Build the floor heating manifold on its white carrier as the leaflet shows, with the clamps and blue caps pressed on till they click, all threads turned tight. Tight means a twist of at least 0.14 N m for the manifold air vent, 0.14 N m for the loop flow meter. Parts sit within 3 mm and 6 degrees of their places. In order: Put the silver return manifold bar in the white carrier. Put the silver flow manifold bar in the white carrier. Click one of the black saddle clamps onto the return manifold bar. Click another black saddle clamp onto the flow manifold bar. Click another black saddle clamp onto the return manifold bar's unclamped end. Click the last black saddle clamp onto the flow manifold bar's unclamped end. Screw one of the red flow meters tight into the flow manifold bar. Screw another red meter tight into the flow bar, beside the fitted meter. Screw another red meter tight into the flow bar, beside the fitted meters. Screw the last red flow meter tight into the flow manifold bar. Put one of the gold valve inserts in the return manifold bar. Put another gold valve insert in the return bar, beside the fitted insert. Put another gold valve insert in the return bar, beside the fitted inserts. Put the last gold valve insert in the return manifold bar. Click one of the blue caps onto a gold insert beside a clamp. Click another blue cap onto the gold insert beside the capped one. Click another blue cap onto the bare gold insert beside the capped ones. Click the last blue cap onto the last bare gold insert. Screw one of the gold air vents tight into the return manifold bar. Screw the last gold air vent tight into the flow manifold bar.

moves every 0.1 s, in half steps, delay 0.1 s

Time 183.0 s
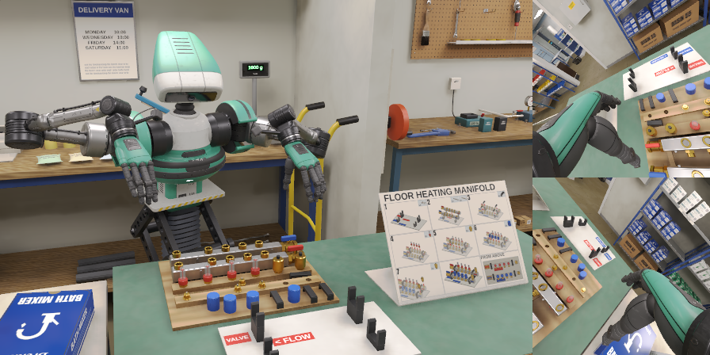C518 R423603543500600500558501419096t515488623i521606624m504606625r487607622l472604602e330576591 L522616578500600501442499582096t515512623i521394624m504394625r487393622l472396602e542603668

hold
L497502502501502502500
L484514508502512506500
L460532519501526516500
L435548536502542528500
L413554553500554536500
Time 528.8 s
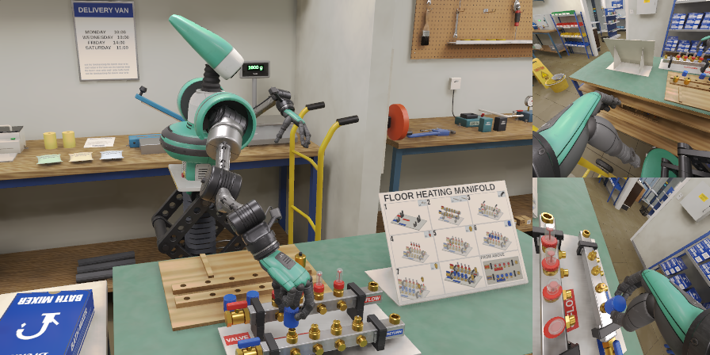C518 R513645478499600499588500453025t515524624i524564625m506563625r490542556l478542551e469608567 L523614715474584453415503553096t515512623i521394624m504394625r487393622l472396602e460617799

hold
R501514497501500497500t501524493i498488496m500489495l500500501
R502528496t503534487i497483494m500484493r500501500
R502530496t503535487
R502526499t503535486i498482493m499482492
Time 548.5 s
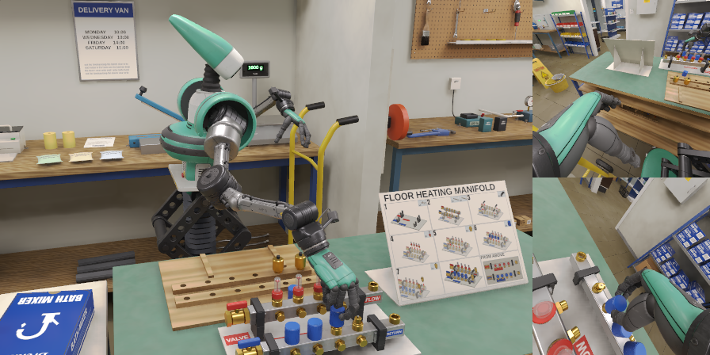C518 R539651486499600498573499432023t515526624i524564625m506564625r490543557l478541551e468609567 L523614715474584453415503553096t515512623i521394624m504394625r487393622l472396602e460617799

R500520500m499482492
R500520500
R500520500
R497520499
R497516499
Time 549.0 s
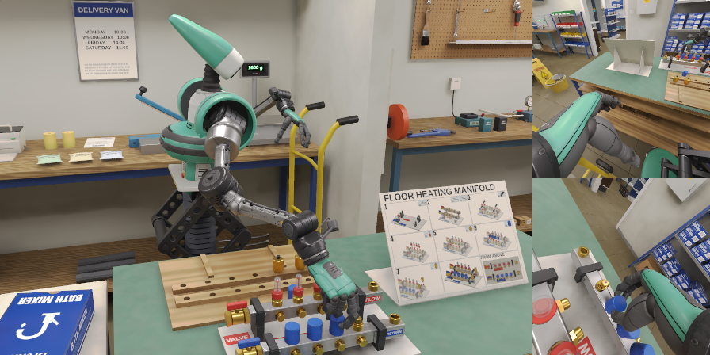C518 R539655485499600498573499432023t515525624i525563625m506563625r490543556l478541551e469610568 L523614715474584453415503553096t515512623i521394624m504394625r487393622l472396602e460617799

R497516499500500500500
R499516498
hold
hold
R499510498
R497504499
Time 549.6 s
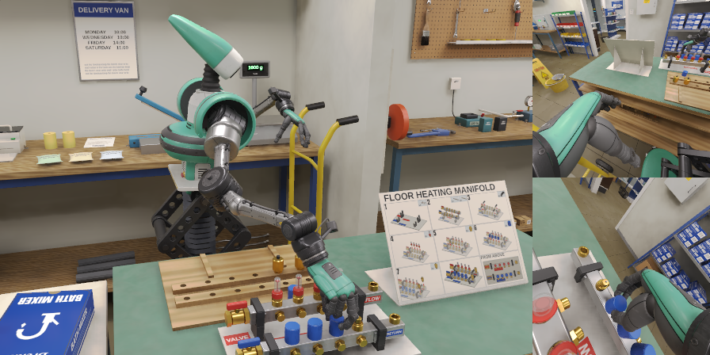C518 R539656485500600497573498432023t515525624i525563625m506563625r490543556l478541551e469610568 L523614716474584453415503553096t515512623i521394624m504394625r487393622l472396602e460617799

R500500500
R500496500
hold
R500496500
hold
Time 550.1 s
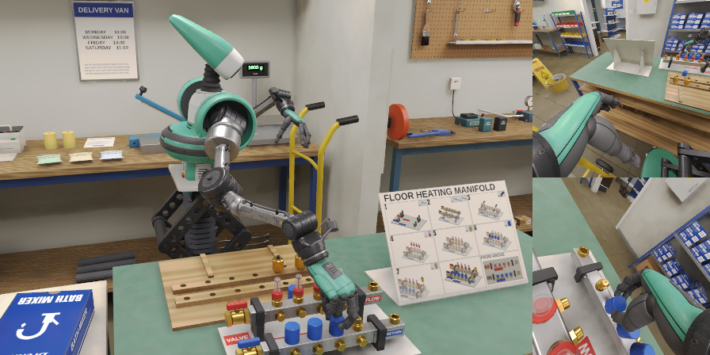C518 R539655485499600498573499432025t515524624i525563625m506564626r490543556l478541551e468610568 L523614715474584453415503553096t515512623i521394624m504394625r487393622l472396602e460617799

hold
Rt502519495i498491497m500491496
R500498500t500501500i500499500m500499500
R498500501t500499500i500501500m500501500
R498498501t500499500i500502500m500502500
R498488501t500499500i500502500m500502500e494490494
R498472501t500498500i500502500m500502500
R499452506t500494500i499509500m500508500r500498503l500500502
R496438512t500490500i499513500m500513500r500497504l500499503
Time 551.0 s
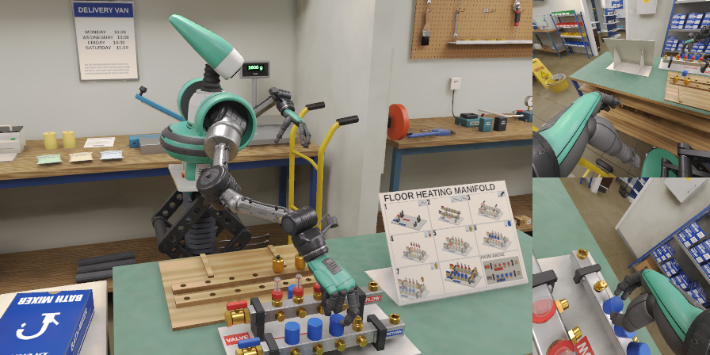C518 R538650486499600497573499432033t515521624i525568626m506569626r490543557l478541551e467608567 L523614715473584453415503553096t515512623i521394624m504394625r487393622l472396602e460617799

R488426532t500487500i499516500m500516500r500498507l500498506
R477420556t500491500
R467426580t500496500m500505499r500500504l500500503
R458442600503500501500l501500502
R454466612r500500502
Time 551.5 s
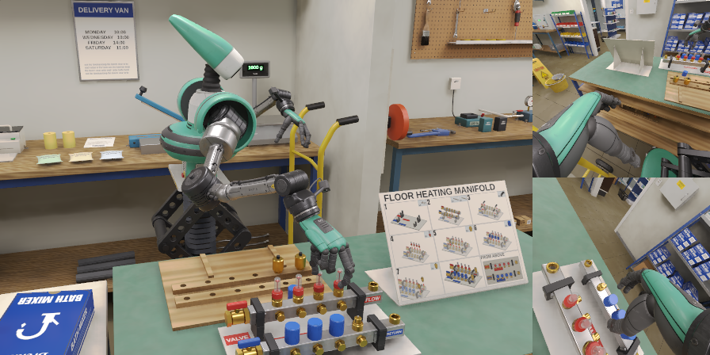C518 R532632502500600497573498432060t515509625i524584626m506584625r490540564l478540558e453612570 L523614715473584453415503553096t515512623i521394624m504394625r487393622l472396602e460617799

R453488618r500500502l500500502e423534544
R455514616
R456538611504500499500l500500501
R462568595
R472586577
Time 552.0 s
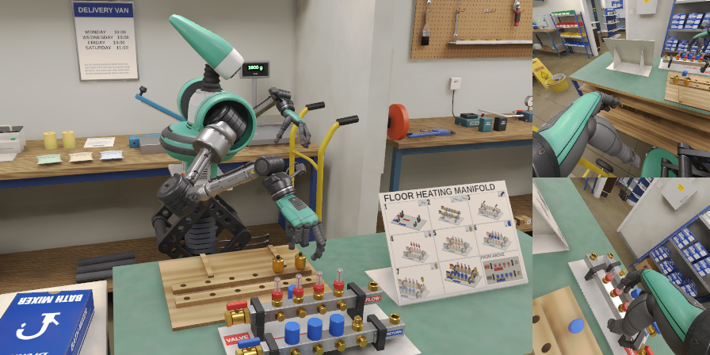C518 R521637530500600497573498432060t515509625i524584626m506584625r490540566l478539560e435623585 L523614715473584453415503553096t515512623i521394624m504394625r487393622l472396602e460617799

R481590551
R491582530
R496564512
R498544504
R498522501
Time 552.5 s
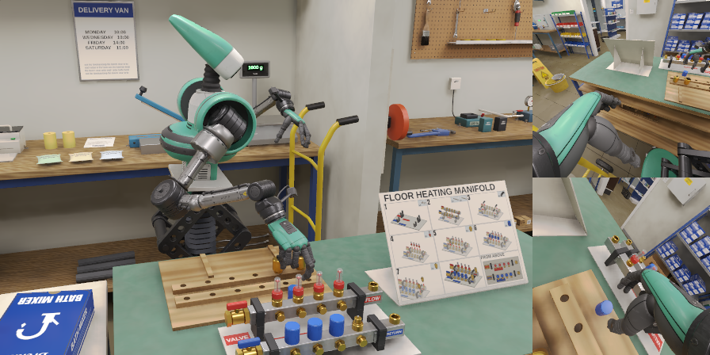C518 R518656538500600499573499432060t515509625i524584626m506584625r490540566l479539560e430629596 L523614715474584453415503553096t515512623i521394624m504394625r487393622l472396602e460617799

hold
R500502500
hold
hold
hold
R500514500t500504500i499496500m500495500
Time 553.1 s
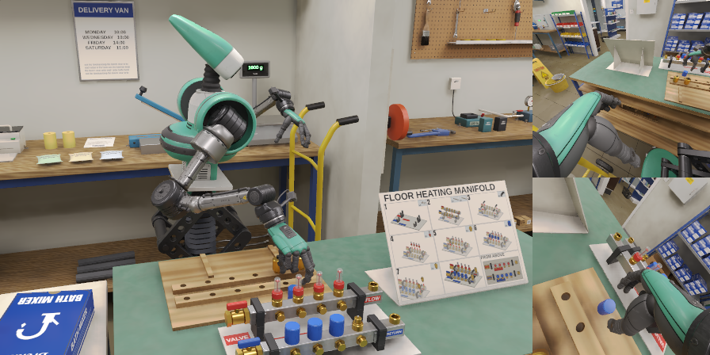C518 R518657538500600499573499432060t515509625i524584626m506584625r490540566l479539560e430629597 L523614715474584453415503553096t515512623i521394624m504394625r487393622l472396602e460617799

R501528502
R501538502t500505500i500495500m500495500
R501538502t500504500i500495500m500495500
R500534500t500504500i500495500m500495500
R500528500t500504500i500494500m500495500
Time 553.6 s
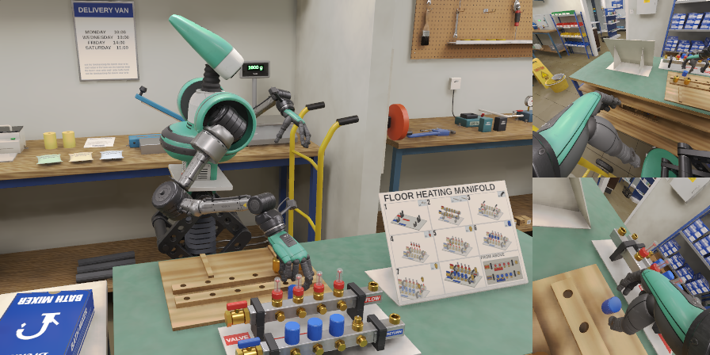C518 R518665538500600499573499432048t515515625i524578626m506577625r490540566l479539560e430631599 L523614715474584453415503553096t515512623i521394624m504394625r487393622l472396602e460617799

R500514500t500504500i500494500m500495500
Rt500504500i500494500m500495500
Rt500504500i500494500m500495500
Rt500505500i500494500m500495500
Rt500505500i500494500m500495500
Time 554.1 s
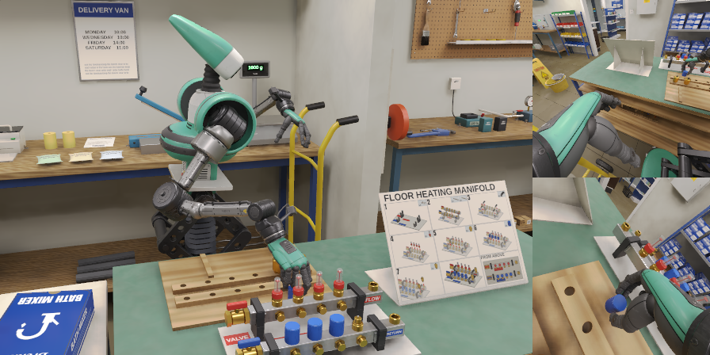C518 R518667538500600499573499432033t515521625i524568626m506569625r490540566l479539560e430632600 L523614715474584453415503553096t515512623i521394624m504394625r487393622l472396602e460617799

Rt500505500i500494500m500495500
Rt500501500m500495500
Rt500504499i500497499m500499499
Rt501510498i499496499m500498499r500500498l500500499
Rt502517496i499494498m500496498r500500497l501500497
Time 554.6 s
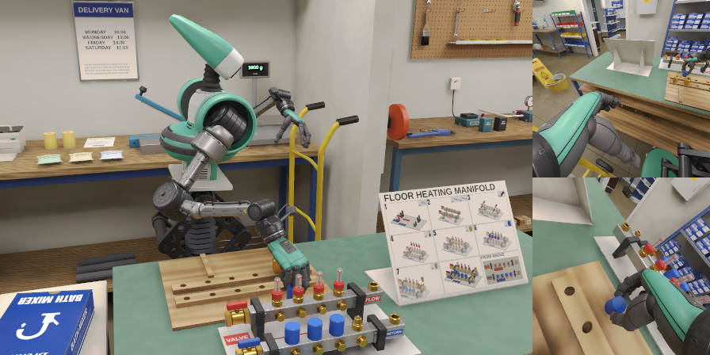C518 R518667538500600499573499432027t515522625i524564626m506565625r490540566l479539560e430632600 L523614715474584453415503553096t515512623i521394624m504394625r487393622l472396602e460617799

R500496500t502517496i499493498m500494498
R500478500i499491497m500493497r500500497l501501497
R500456500i498490497r500500497e494484484
R502428496500498500500l500500498
R504406492m500493498r500500497l500500498
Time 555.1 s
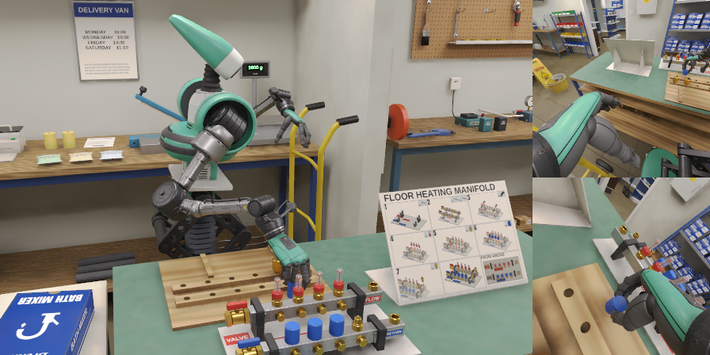C518 R518661538500600499573499432025t515525624i524564626m506565625r490540561l479540555e429629597 L523614715474584453415503553096t515512623i521394624m504394625r487393622l472396602e460617799

R512388482502496499500
R521380470r500500497l500501498
R533384452500492500500
R543398435500490500500
R557426416500486500500r499501499l500501498
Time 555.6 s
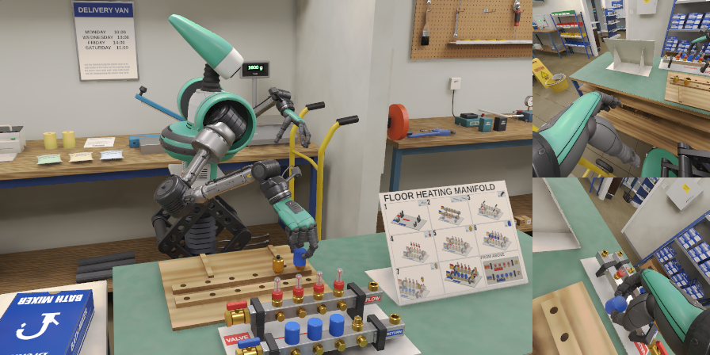C518 R524633530500600499576499436025t515525624i524564626m506565625r491540558l479541553e440619580 L523614715474584453415503553096t515512623i521394624m504394625r487393622l472396602e460617799

R566454401500484500500
R572486395498484501500
R572512392497484499500r500501499e585448455
R568540397497484499500e586452467
R562560406497486499500e588456477
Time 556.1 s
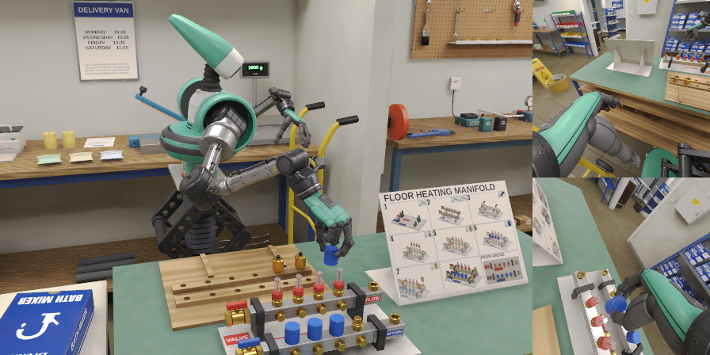C518 R541627504500600500585501447025t515525624i524564626m506565625r490542557l478542551e463605566 L523614715474584453415503553096t515512623i521394624m504394625r487393622l472396602e460617799

R547572426497490499500r500502499
R532576447496494498500
R514562471
R504546488
R498528497497500499500
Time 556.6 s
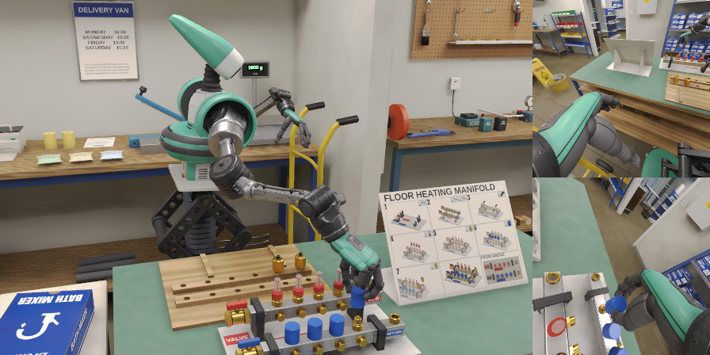C518 R551643490500600500589500454025t515525624i524564626m506565625r490543556l478542551e477601565 L523614715474584453415503553096t515512623i521394624m504394625r487393622l472396602e460617799

hold
hold
hold
R500516500t502519495i499489497m500491497
R503530501497500499500t503530490i498484494m500486494r500499501l500500501
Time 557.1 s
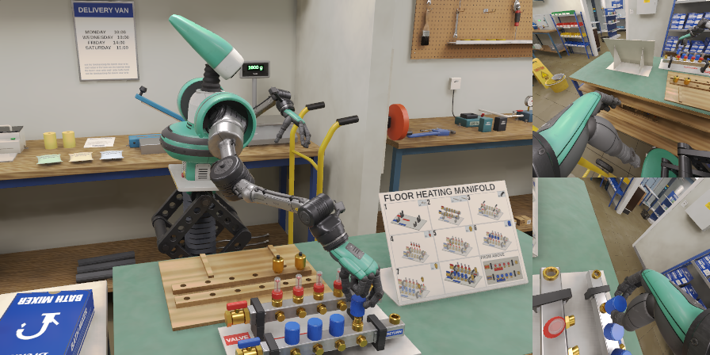C518 R551645490500600499589499454025t515525624i524564626m506565625r490543556l478542551e477602565 L523614715474584453415503553096t515512623i521394624m504394625r487393622l472396602e460617799

R502532499t504535486i497481493m499484492
R502526499499500498500t504536486m499483492
R500522500r500501499
R500520500l500500499
R500518500
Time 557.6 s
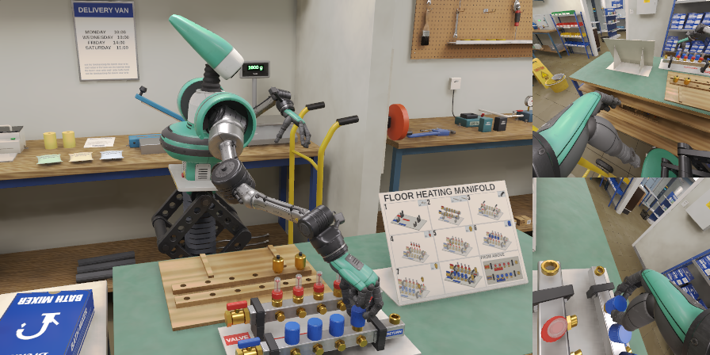C518 R551653489501600498589498454023t515526624i525563625m506564625r490543556l478542552e477604566 L523614715474584453415503553096t515512623i521394624m504394625r487393622l472396602e460617799

R500518500
R500518500
R500518500
R497518499
hold
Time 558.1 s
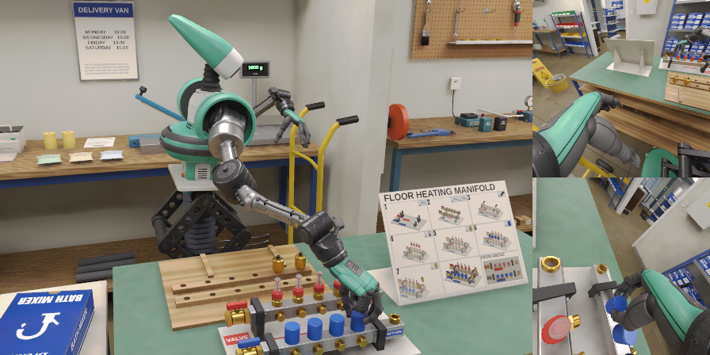C518 R551655490501600498589498454023t515526624i525563625m506564625r490543556l478542551e478605566 L523614716474584453415503553096t515512623i521394624m504394625r487393622l472396602e460617799

hold
R497510499
R497506499
R499502498
R499498498
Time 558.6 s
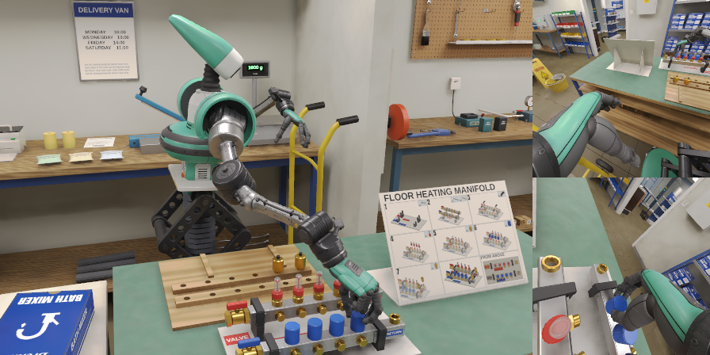C518 R551655490501600498589498454023t515526624i524563625m506564625r490543556l478542551e478605566 L523614715474584453415503553096t515512623i521394624m504394625r487393622l472396602e460617799

R499496498
hold
R500496500
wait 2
R498498501t502519495i498490497m500491497
R498500501t499500500i500499500m500499500
Rt500499500i500501500m500501500
Rt500499500i500501500m500501500
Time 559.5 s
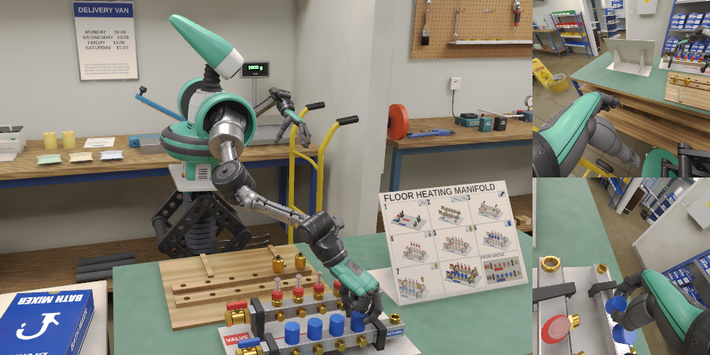C518 R551655490501600498589498454026t515524625i525564626m506565625r490543556l478542551e478605566 L523614715474584453415503553096t515512623i521394624m504394625r487393622l472396602e460617799

R497488499t500499499i500502499m500502499
R498472501t500498499i500502499m500502499
R498450501t500493499i500510499m500508499r500498504l501499503
R494438506500498500500t500491500i499514500m500512500e481482493
R480424520500490500500i499511500r500498507l501498506
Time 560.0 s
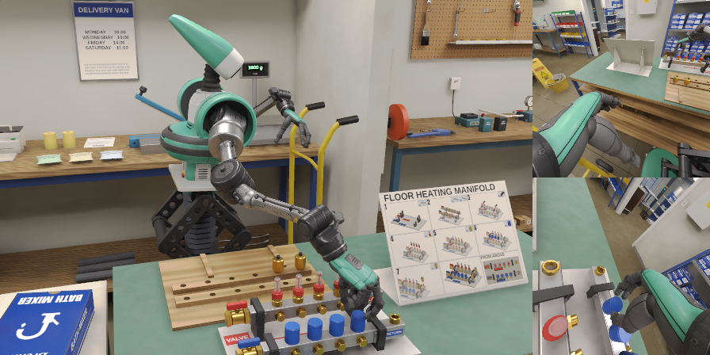C518 R551648490501600498589498454037t515519624i525571625m506572625r490542558l478541552e475603565 L523614715473584453415503553096t515512623i521394624m504394625r487393622l472396602e460617799

R461418538500480500500t500497501m501505501r500500504l500499504
R433430559501470502500i499500500r500500504l500500503
R416448575501462502500l500500502
R407470584501458502500r500500502
R404486587501456502500
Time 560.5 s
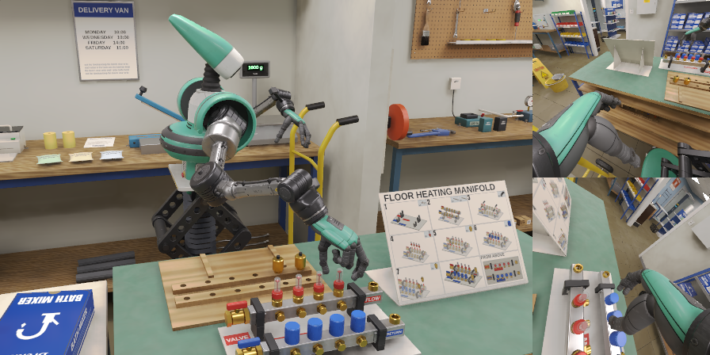C518 R536631503501600497597498475049t515515625i523579625m507579626r490541564l478540558e457609569 L523614715473584453415502553096t515512623i521394624m504394625r487393622l472396602e460617799

R403498589502454503500r500499501l500500501e421532536
R403506589504454502500
R404514587504454502500r500499501
R404520587504454502500
R404526587504456502500l501499501
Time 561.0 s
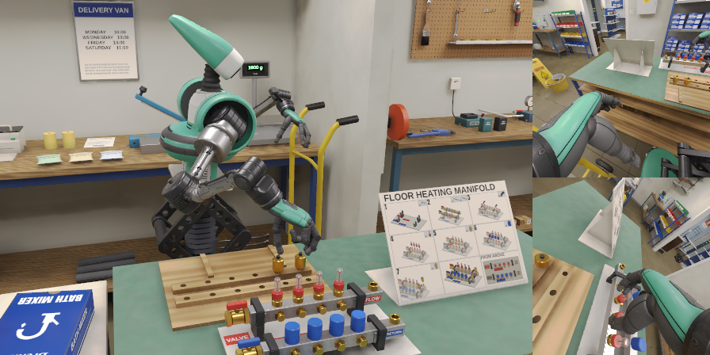C518 R511632526501600497599500515049t515515625i523578625m507579626r490540565l478540559e438618580 L523614715474584453415503553096t515512623i521394624m504394625r487393622l472396602e460617799

R404528587504456502500
R407532588504456502500
R408536585503456501500
R409540584503456501500
R413542582504458502500e434486570
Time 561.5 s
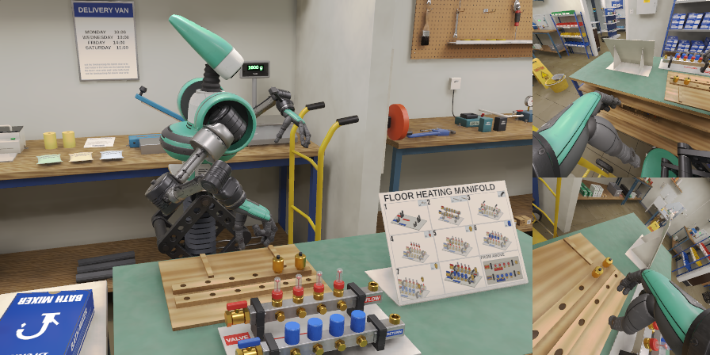C518 R487640548500600497586501551049t515515625i523578625m507579626r490540566l479539560e423624598 L523614715473584453415503553096t515512623i521394624m504394625r487393622l472396602e460617799

R423542573504462502500e439478564
R434540560504470499500e458488557
R456536542504478499500
R475528524503486501500
R491516511
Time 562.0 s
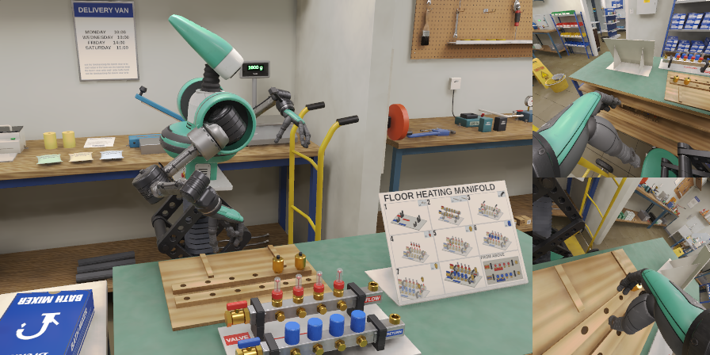C518 R470649563500600498569501572049t515515625i523578625m507579626r490540566l479539560e413621611 L523614715474584453415503553096t515512623i521394624m504394625r487393622l472396602e460617799

R496508505
hold
hold
hold
B501499505
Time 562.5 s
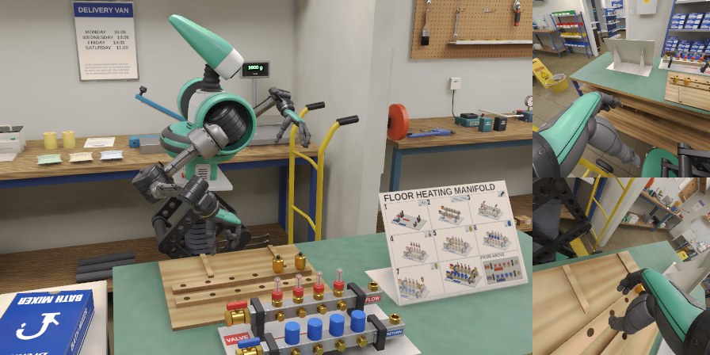C518 R469651564500600499568501573049t515515625i523578625m507579626r490540566l479539560e413622611 L523614715474584453415503553096t515512623i521394624m504394625r487393622l472396602e460617799

B503496518
B506492536
B508489551
B510487560
B510487562
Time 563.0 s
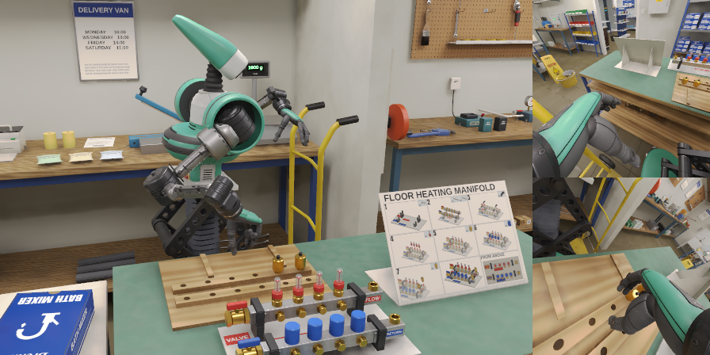C518 R490651565500600499558501582049t515515625i523578625m507579626r490540566l479539560e428622605 L523614722480584450409503541096t515512623i521394624m504394625r487393622l472396602e449617797

B509488556
B507491543
B504495524
hold
hold
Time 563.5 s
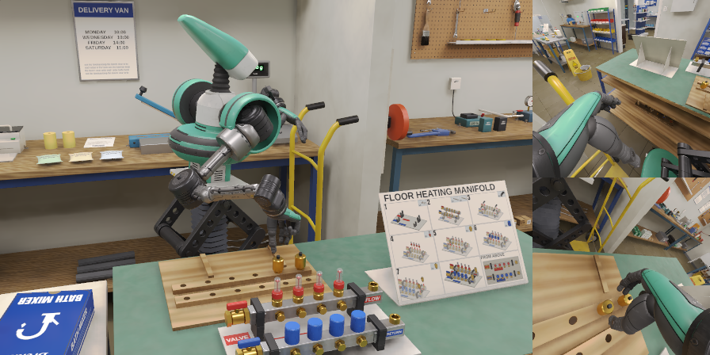C518 R509651569500600499547501588049t515515625i523578625m507579626r490540566l479539560e442622600 L522614729487584448404502529096t515512623i521394624m504394625r487393622l472396602e439617794

hold
hold
hold
hold
hold
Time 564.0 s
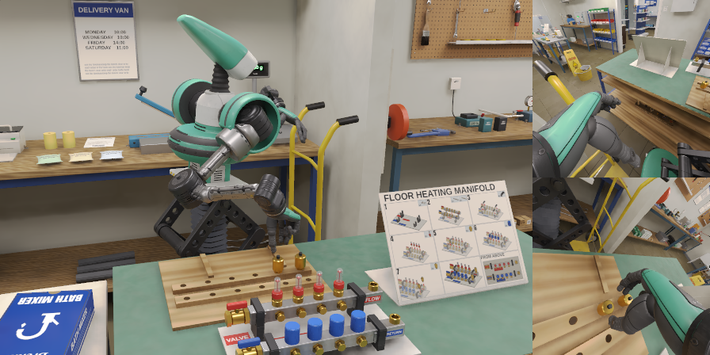C518 R509651569500600499547501588049t515515625i523578625m507579626r490540566l479539560e442622600 L522614729487584448404503529096t515512623i521394624m504394625r487393622l472396602e439617794

Ri500501500
R499506498t500495500i500506500m500505500
R499512498
R499510498
R497504499
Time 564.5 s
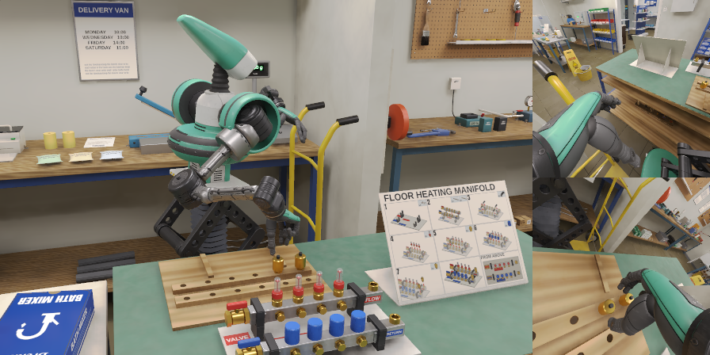C518 R508652569500600499547501588059t515510625i523584625m507584626r490540566l479539560e442622601 L522614729487584448404503529096t515512623i521394624m504394625r487393622l472396602e439617794

hold
R500500500
hold
hold
R500516500t500503500i500497500m500497500
R503532501t500506500i500495500m500495500
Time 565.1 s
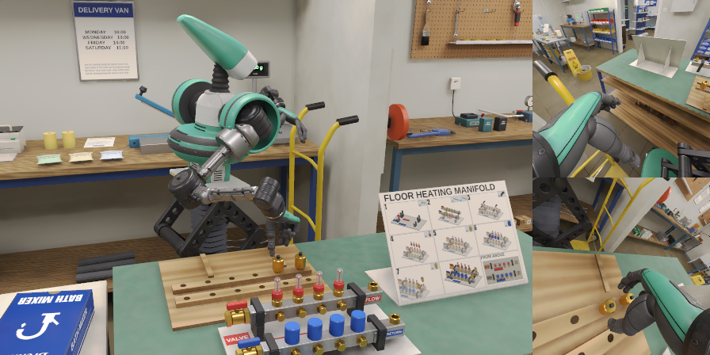C518 R508654569500600499547501588058t515510625i523584625m507584626r490540566l479539560e442622601 L521614729487584448404503529096t515512623i521394624m504394625r487393622l472396602e439617794

R503540501i500495500m500495500
R503540501t500504500i500495500m500495500e497498502
R500534500t500504500i500495500m500494500e492490498
R497528499t500504500i500495500m500494500e493488497
R500514500t500504500i500495500m500494500e496492498
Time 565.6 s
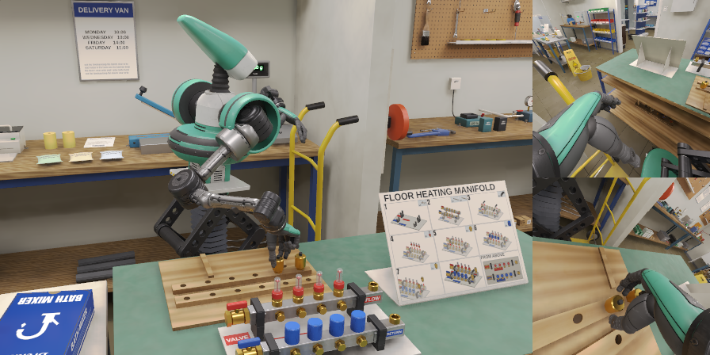C518 R509663569500600499547501588042t515518625i523575625m507574626r490540566l479539560e441622602 L521614729487584448404503529096t515512623i521394624m504394625r487393622l472396602e439618794

R500504500500500500500t500504500i500496500m500494500e499496498
Rt500505500i500496500m500494500
Rt500505500i500496500m500494500
Rt500505500i500496500m500494500
Rt500505499i500496500m500499499
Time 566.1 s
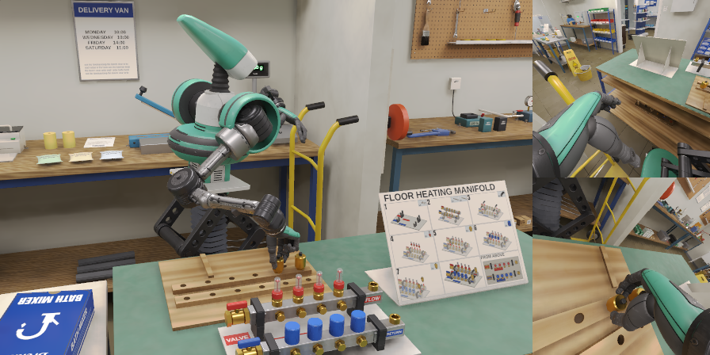C518 R509664569500600499547501588030t515524625i523570625m507567626r490540566l479539560e441621602 L521614729487584448404503529096t515512623i521394624m504394625r487393622l472396602e439617794

Rt500501499i500496500
Ri500496500
R500496500t500504499i500499499m500496499
R500480500t501511498i500498499m499494499r500500498l500501498e493484490
R502460499t502517497i499495499m499492498r500500497l500500497e493478486
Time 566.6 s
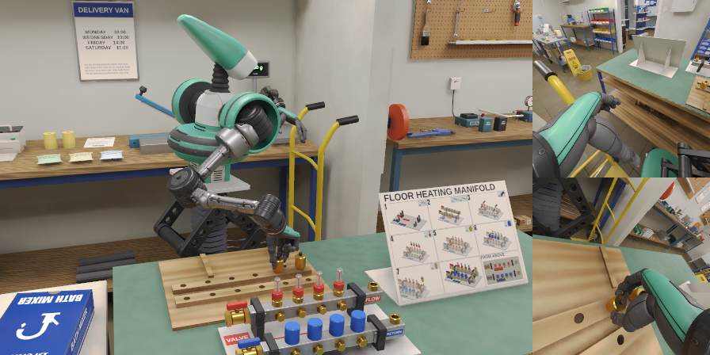C518 R509663569500600499547501588027t515525624i524567625m507566625r490540565l479539559e440620601 L522614729487584448404503529096t515512623i521394624m504394625r487393622l472396602e439617794

R507438493500504500500i499494499l501500497e498476479
R518424481500510500500t501514497i499493498m500492497r500500497l501500497
R539422455500522500500r500500497
R560426431502534499500l500500498
R574434417502542499500r499500497l500500498
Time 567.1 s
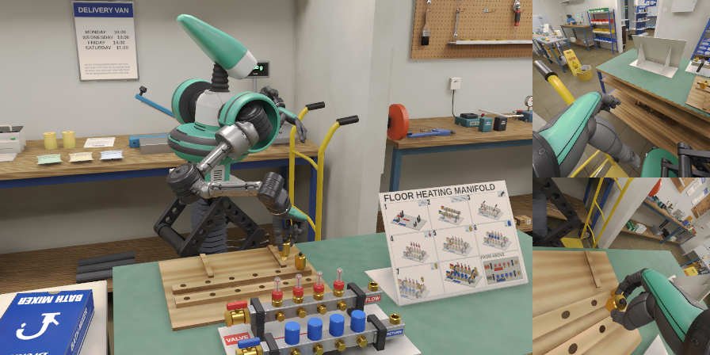C518 R516644560500600500559500580025t515526624i524567625m506566625r491540561l479539555e444615591 L521614729487584448404503529096t515512623i521394624m504394625r487393622l472396602e439617794

R580442411500546500500
R581450408498548501500t500514496r500501497l500501498e568486443
R582454407497550499500e581502451
R586460405497550499500e584498456
R587468404497550499500r499501499l500501499e590494459
